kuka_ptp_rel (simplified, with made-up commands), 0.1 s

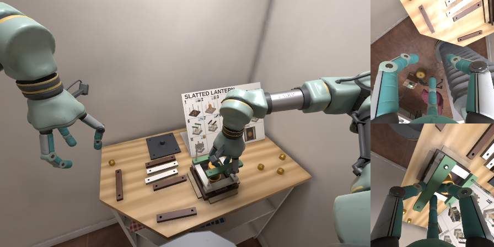R joints 111 60 -116 127 -113 92 -142, 387 -285 145, 0 1 -100, 100 -2 0, 24, tips 0 -23 147, 15 11 145, -14 11 145. L joints 114 29 -91 102 -107 118 -55, 451 108 316, 0 0 -100, 0 -100 0, 63, tips 0 40 147, 35 -20 147, -34 -20 147. Torso joints 375. Base. Camera 107 -33 602, 74 -29 -61, -36 -93 0

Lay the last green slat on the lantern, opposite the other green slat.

R: PTP_REL {A1 -0.92, A2 -0.42, A3 -0.39, A4 -0.66, A5 -0.15, A6 -0.34, A7 -0.11}
R: GRIP(8.9)
L: GRIP(63.7)
